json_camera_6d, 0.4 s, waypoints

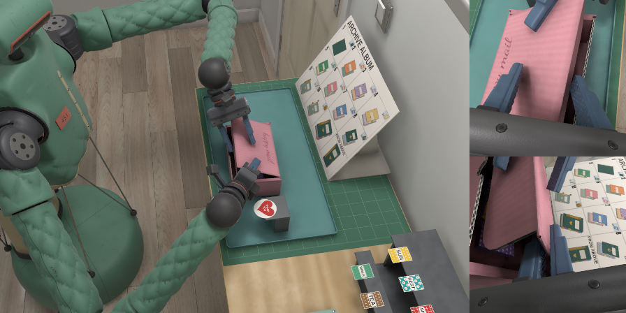R 55 22 1435, 39 -53 75, 40 -64 -66, 7. L 19 -36 1473, 36 92 17, -93 33 18, 56. Base. Camera 1217, 0 -64 -77
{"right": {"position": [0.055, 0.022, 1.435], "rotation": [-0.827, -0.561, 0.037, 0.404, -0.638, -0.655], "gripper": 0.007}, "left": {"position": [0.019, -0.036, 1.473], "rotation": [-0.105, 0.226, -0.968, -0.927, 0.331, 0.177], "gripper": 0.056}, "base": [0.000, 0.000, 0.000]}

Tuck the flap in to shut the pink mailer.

{"right": {"position": [0.054, 0.022, 1.435], "rotation": [-0.828, -0.560, 0.031, 0.406, -0.636, -0.656], "gripper": 0.022}, "left": {"position": [0.019, -0.037, 1.473], "rotation": [-0.104, 0.226, -0.968, -0.927, 0.331, 0.177], "gripper": 0.056}, "base": [0.000, 0.000, 0.000]}
